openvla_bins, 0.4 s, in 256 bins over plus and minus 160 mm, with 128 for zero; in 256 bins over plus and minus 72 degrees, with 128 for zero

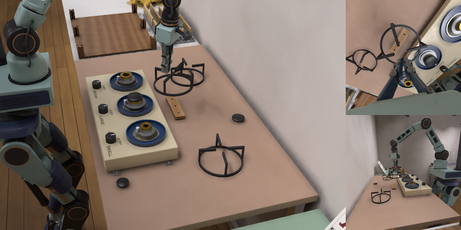R -26 -181 1569, -8 77 63, -43 54 -72, 6. Base. Camera 966, 0 -81 -59

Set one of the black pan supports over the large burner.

55 127 94 128 131 130 0 128 128 128
